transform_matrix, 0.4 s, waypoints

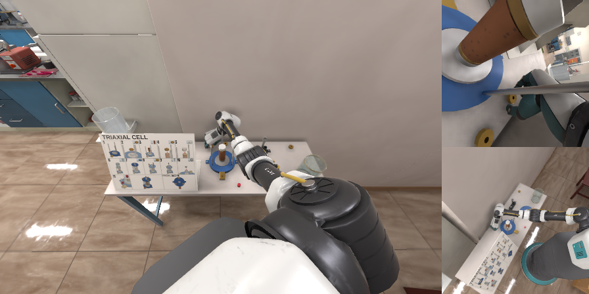R 573 -343 19, 36 -5 -93, 13 99 -1, 23, tips 15 20 124, 15 73 125, 7 43 74, -10 40 66, -22 39 59. Base. Head -35 50. Camera 59 -49 714, 52 -37 -77, -58 -81 0
matrix: -0.926 0.125 0.356 0.573 0.115 0.992 -0.050 -0.343 -0.359 -0.006 -0.933 0.019; gripper: 0.023; thumb: 0.015 0.020 0.124; index: 0.015 0.073 0.125; middle: 0.007 0.043 0.074; ring: -0.010 0.040 0.066; little: -0.022 0.039 0.059
base: 0.000 0.000 0.000
head: -0.618 0.869

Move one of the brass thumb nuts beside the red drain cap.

matrix: -0.926 0.125 0.357 0.573 0.114 0.992 -0.051 -0.343 -0.360 -0.007 -0.933 0.017; gripper: 0.016; thumb: 0.015 0.025 0.124; index: 0.015 0.068 0.125; little: -0.021 0.039 0.059
